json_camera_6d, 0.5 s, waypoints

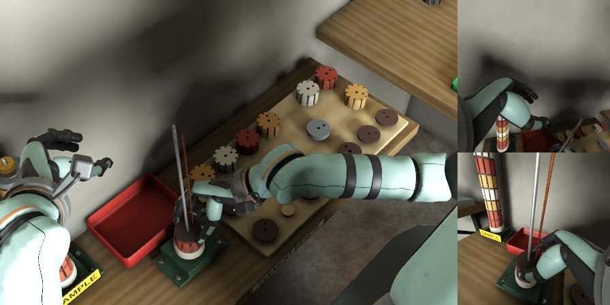R -65 125 1009, -43 83 35, -72 -55 43, 25, tips 14 14 105, 13 65 105, 5 38 52. L -166 0 725, 52 -15 84, 78 49 -39, 40, tips 13 -13 104, 18 -65 105, 4 -66 105. Base. Camera 949, -2 -62 -79
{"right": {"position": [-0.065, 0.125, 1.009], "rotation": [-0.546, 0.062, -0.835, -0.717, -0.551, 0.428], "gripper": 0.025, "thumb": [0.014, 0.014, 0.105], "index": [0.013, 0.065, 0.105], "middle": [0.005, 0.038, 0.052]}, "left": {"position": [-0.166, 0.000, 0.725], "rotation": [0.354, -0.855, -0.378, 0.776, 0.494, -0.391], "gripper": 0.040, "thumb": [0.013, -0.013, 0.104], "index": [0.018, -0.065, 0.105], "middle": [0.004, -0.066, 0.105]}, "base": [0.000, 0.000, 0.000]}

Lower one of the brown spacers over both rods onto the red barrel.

{"right": {"position": [-0.049, 0.108, 1.018], "rotation": [-0.546, 0.062, -0.835, -0.717, -0.551, 0.428], "gripper": 0.034, "thumb": [0.013, 0.006, 0.105], "index": [0.013, 0.072, 0.105], "middle": [0.005, 0.038, 0.054]}, "left": {"position": [-0.167, 0.000, 0.725], "rotation": [0.355, -0.856, -0.377, 0.776, 0.494, -0.392], "gripper": 0.040, "thumb": [0.012, -0.013, 0.104], "index": [0.018, -0.065, 0.105], "middle": [0.004, -0.066, 0.105]}, "base": [0.000, 0.000, 0.000]}
